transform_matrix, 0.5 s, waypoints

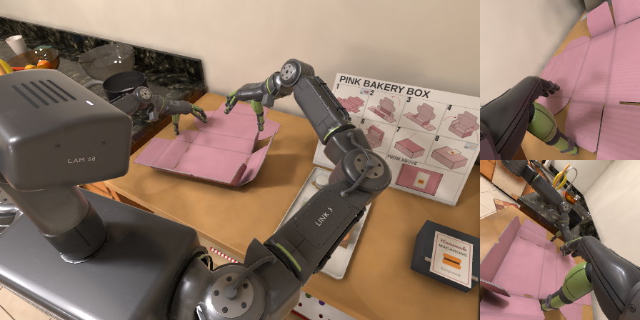R 558 -10 208, 3 24 -97, 14 96 24, 96, tips 15 -12 123, 21 104 125, 4 106 125, -13 106 122, -28 104 102. L 674 279 25, 18 -16 -97, -66 71 -24, 96, tips 13 15 121, 21 -106 124, 4 -107 125, -13 -107 122, -28 -104 102. Base. Camera -79 -308 714, 64 33 -69, 40 -92 -7
right matrix: -0.989 0.143 0.026 0.558 0.145 0.959 0.244 -0.010 0.009 0.245 -0.969 0.208; gripper: 0.096; thumb: 0.015 -0.012 0.123; index: 0.021 0.104 0.125; middle: 0.004 0.106 0.125; ring: -0.013 0.106 0.122; little: -0.028 0.104 0.102
left matrix: -0.730 -0.661 0.176 0.674 -0.683 0.712 -0.161 0.279 -0.019 -0.237 -0.971 0.025; gripper: 0.096; thumb: 0.013 0.015 0.121; index: 0.021 -0.106 0.124; middle: 0.004 -0.107 0.125; ring: -0.013 -0.107 0.122; little: -0.028 -0.104 0.102
base: 0.000 0.000 0.000

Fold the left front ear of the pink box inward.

right matrix: -0.994 0.113 0.004 0.544 0.113 0.990 0.083 0.025 0.006 0.083 -0.997 0.195; gripper: 0.095; index: 0.021 0.106 0.125; ring: -0.013 0.107 0.122; little: -0.028 0.104 0.103
left matrix: -0.729 -0.660 0.179 0.649 -0.684 0.710 -0.169 0.243 -0.015 -0.246 -0.969 0.062; thumb: 0.017 0.010 0.124; middle: 0.004 -0.107 0.126
base: 0.000 0.000 -0.001
